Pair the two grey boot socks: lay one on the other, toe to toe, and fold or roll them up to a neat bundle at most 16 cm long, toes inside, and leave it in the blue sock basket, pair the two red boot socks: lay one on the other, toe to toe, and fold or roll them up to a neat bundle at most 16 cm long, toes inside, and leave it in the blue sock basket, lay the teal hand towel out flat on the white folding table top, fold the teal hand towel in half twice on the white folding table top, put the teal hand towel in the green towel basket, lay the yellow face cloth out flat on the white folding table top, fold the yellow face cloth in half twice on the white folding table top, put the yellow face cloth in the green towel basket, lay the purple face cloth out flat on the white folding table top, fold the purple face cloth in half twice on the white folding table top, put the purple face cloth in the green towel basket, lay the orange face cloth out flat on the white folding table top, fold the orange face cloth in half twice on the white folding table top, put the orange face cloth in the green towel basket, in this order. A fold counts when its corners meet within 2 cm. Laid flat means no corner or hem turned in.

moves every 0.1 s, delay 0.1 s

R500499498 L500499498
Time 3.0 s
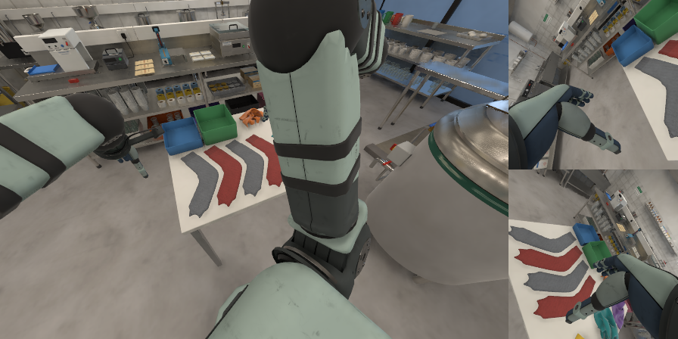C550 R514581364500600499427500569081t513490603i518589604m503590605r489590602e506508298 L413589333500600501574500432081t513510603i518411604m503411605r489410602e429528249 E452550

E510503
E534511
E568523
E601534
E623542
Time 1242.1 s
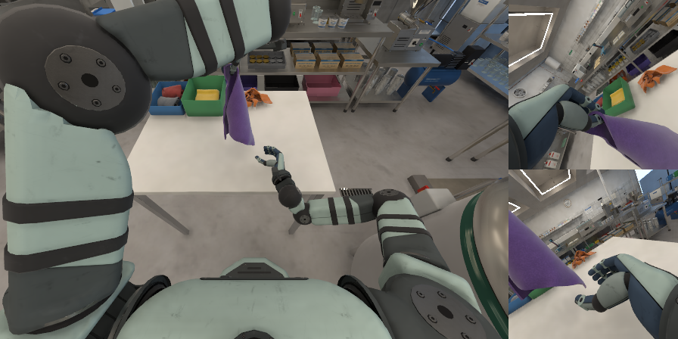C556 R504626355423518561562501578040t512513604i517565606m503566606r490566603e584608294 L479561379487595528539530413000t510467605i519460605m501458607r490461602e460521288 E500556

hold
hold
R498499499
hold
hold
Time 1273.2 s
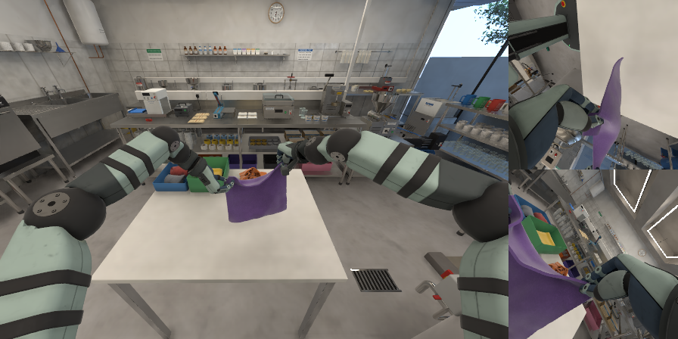C533 R521579385491591541462458583000t515530606i521541605m503542606r490538602e580545292 L471593376567542561481430569000t508468605i516459605m501457607r490461602e421553302 E500533

R503514512509496509500 L497493525511501512500
R504513512509496508500e512528505 L497493524511500512500
R504512510508496507500e510526504 L497493521510500511500
R503510508507497506500e506521504 L497494518509500510500
R501507506505498505500e503517504 L498496512507500507500
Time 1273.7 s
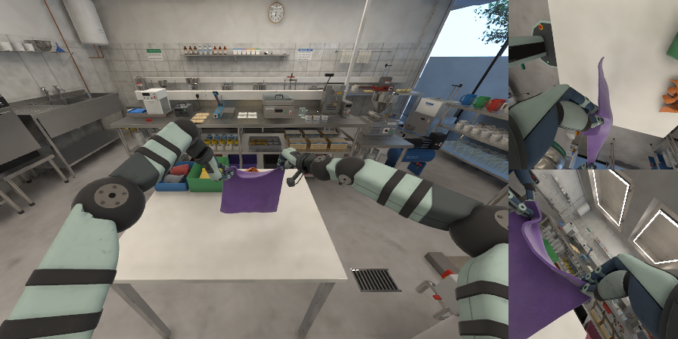C533 R522586392475581554464441572000t515530606i521541605m503542606r490538602e588558293 L469590390559543569498416554000t509468605i516459605m501457607r490461602e438550303 E500533

R500504503503498503500e500511504 L498498506504500504500
L498499502
R499499499501500501500
L499500497501500500500
hold
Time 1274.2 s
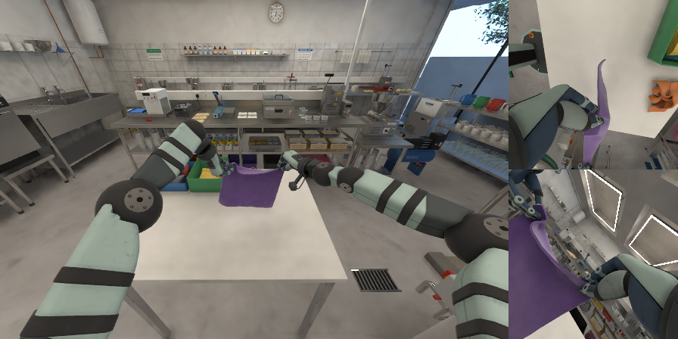C533 R523589394470577557465436568000t515530606i521541605m503542606r490538602e589562294 L469589395556542571505413548000t509468605i516459605m501458607r490461602e444552304 E500533

hold
hold
hold
R498499498
R497499498 L498500496
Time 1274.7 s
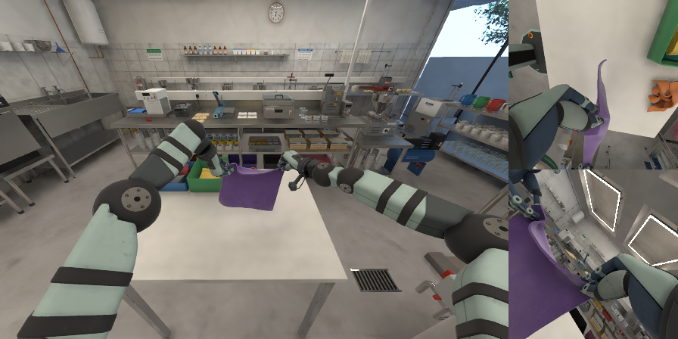C533 R523589394470576557466435568000t515530606i521541605m503542606r490538602e589563294 L469589395556542571505412548000t509468605i516459605m501458607r490461602e443551304 E500533

hold
R499499499
hold
hold
hold
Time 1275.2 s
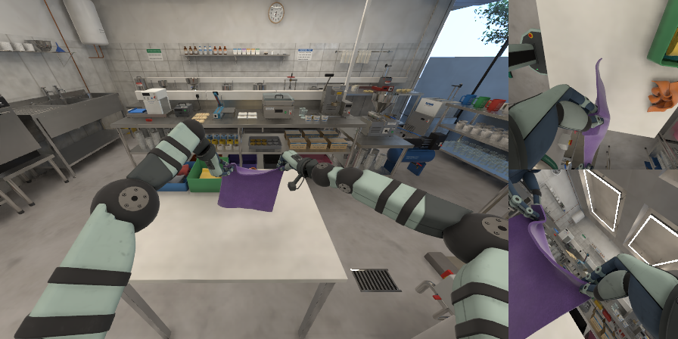C533 R522589394470576557465435568000t515530606i521541605m503542606r490538602e589562294 L468589395556542571505412548000t509468605i516459605m501458607r490461602e443551304 E500533

hold
E500505
E500524
E500547
E500561
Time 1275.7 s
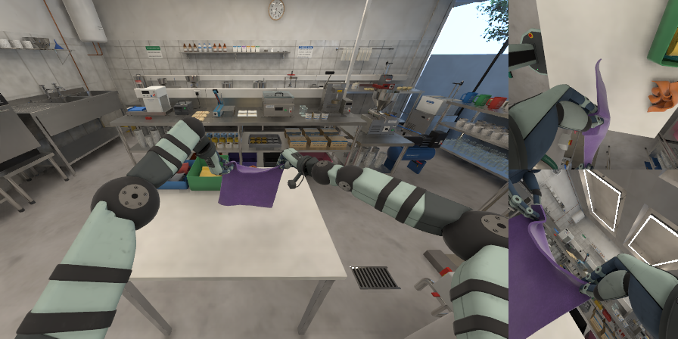C534 R522588394470576557465435568000t515530606i521541605m503542606r490538602e589562294 L468589395556542571505412548000t509468605i516459605m501458607r490461602e443551304 E500535

E500552
hold
hold
hold
hold
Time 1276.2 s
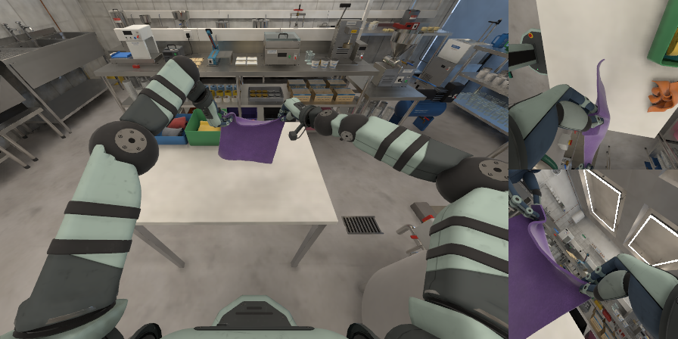C548 R523584397470576557466435568000t515530606i521541605m503542606r490538602e589558296 L469585397556542571505412548000t509468605i516459605m501458607r490461602e443547306 E500548

hold
hold
hold
R499502498 L499502497
R500506498500500499500 L499506497
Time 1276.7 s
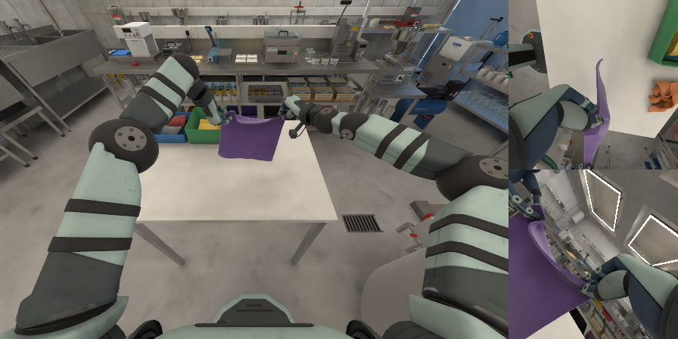C548 R523584397470576557466435568000t515530606i521541605m503542606r490538602e589558296 L469585397556542571505412548000t509468605i516459605m501458607r490461602e443547306 E500548

R500513498 L499513497
R500518498 L499518496
R500522497 L498522495
R500522496 L498523494
R500523492500499500500 L498523491
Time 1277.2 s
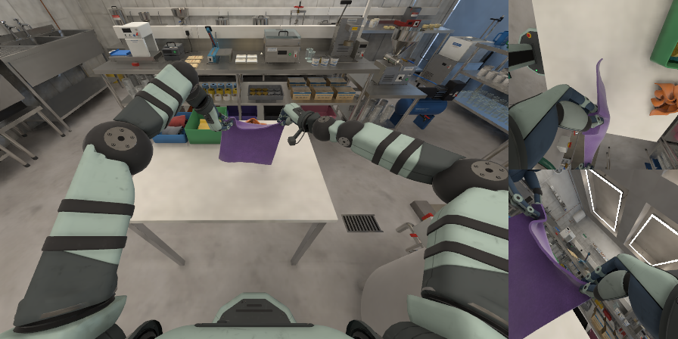C548 R523592396471577557465436568000t515530606i521541605m503542606r490538602e590561296 L468592397556542571505412548000t509468605i516459605m501458607r490461602e438549307 E500548

R500520488 L499521487
R501520484 L499520482500501501500
R500518480 L499518479501501501500
R500517478 L499517477
R500517476e511513493 L499516475501501501500
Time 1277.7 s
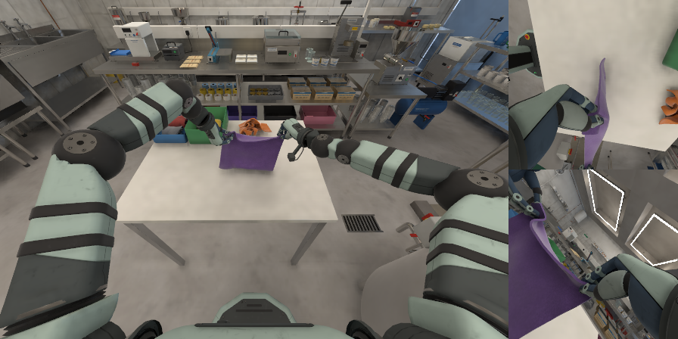C548 R523603390470577557464436568000t515530606i521541605m503542606r490538602e593566295 L468603390556542571506412547000t509468605i516459605m501458607r490461602e423552306 E500548

R500518475e510511493 L499517473
R500517474e509508493 L499517473
R500517474e510509492 L499517474500501501500
R500517475e508512493 L499516475
R500517476 L500517476501501501500
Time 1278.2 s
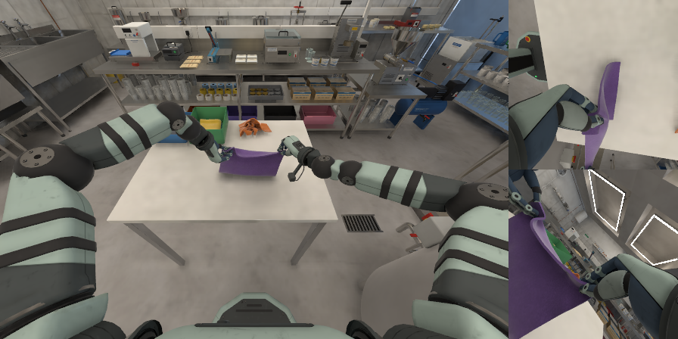C548 R523612377471577557464436568000t515530606i521541605m503542606r490538602e600571290 L468613378556542571508412546000t509468605i516459605m501458607r490461602e409556302 E500548

R500516478 L500518477
R500517478 L499518478501501501500
R500519478499500500500 L499518477501501501500
R500517478 L499517477501501501500
R500517478 L499517477501501502500
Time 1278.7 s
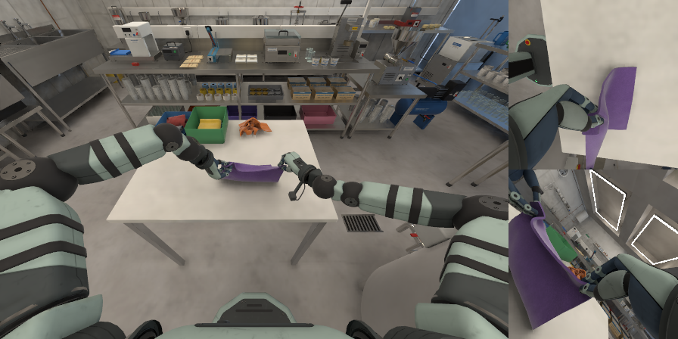C548 R523621366471577557464436568000t515530606i521541605m503542606r490538602e603575287 L468621366556542571510411544000t509468605i516459605m501458607r490461602e401561299 E500548

R500517478 L499517478
R500518478500500499500 L500517479501501501500
R501518479 L500518479501501501500
R500518480 L499519479501501502500
R500519481 L499519480501501502500
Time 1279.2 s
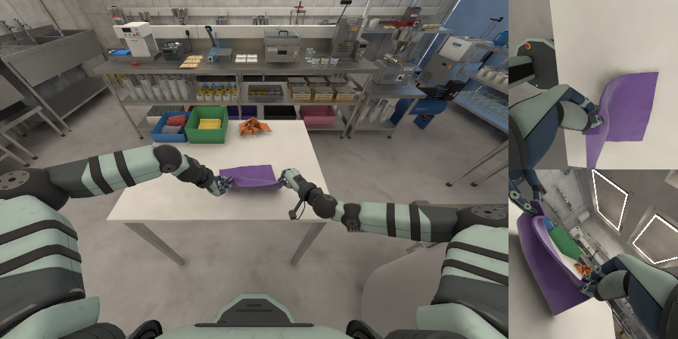C548 R523631355471578556464437569000t515530606i521541605m503542606r490538602e605581284 L467631355556542571513410543000t509468605i516459605m501458607r490461602e396565296 E500548

R500520482499500500500 L499518482502501501500
R500521482 L499519483502502502500
R500520482 L499520484503502502500e498515500
R500519484e498517497 L500518486503502502500
R500517487499500499500e498514497 L500516488
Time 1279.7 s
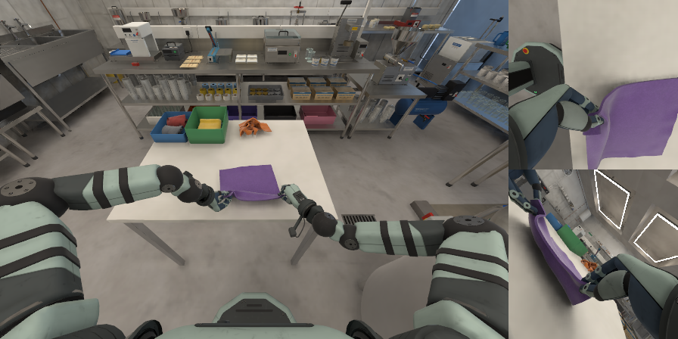C548 R523642345471578555464438569000t515530606i521541605m503542606r490538602e605589283 L467641346557542571517410539000t509468605i516459605m501458607r490461602e393570295 E500548

R500512491 L499511492501501501500
R500507494 L499507494501501501500
R499503497 L500503497
hold
hold
